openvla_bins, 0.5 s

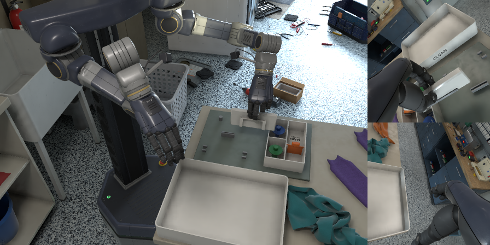R -47 51 879, 6 73 68, 62 51 -59, 96, tips 15 -12 123, 21 106 124, 4 106 125, -13 107 122, -28 104 102. L 240 -32 1215, 6 73 68, 27 -67 69, 9, tips 15 -33 124, 24 -57 125, 6 -57 126, -10 -42 56, -22 -42 51. Base. Camera 970, -6 -73 -68

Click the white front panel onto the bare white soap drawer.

128 128 128 128 128 128 255 128 128 128 128 128 128 128 128 128 128 128 128 128 128 128 210 97 153 128 128 128 0 128 128 128 128 128 128 128 128 128 128 128 128 128 128 128 128 128 128
